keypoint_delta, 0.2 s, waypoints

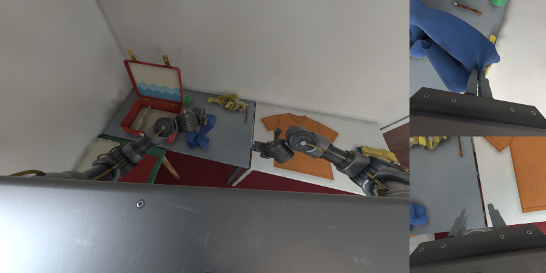R 287 663 300, 2 88 47, 98 8 -19, 46. L -5 586 440, 32 70 64, 21 -71 67, 5. Base. Head 3 61. Camera 803, 0 88 48, 100 0 0

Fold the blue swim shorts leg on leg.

R500500500 L511515520488511494490504499 B500500500
